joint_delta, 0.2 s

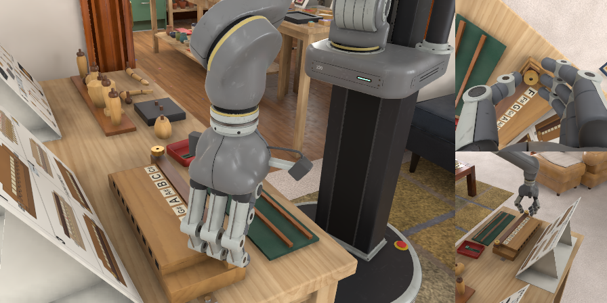R joints -13 51 7 67 -27 72 -17, 744 202 80, 0 0 -100, 95 30 0, 31, tips 0 -28 176, 30 25 178, 0 26 178, -30 26 178. Torso joints 720. Camera 1088 528 476, -63 -62 -48, -71 71 1

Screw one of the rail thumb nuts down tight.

R526505547496456508269501t500500500i500500500m500500500r500500500
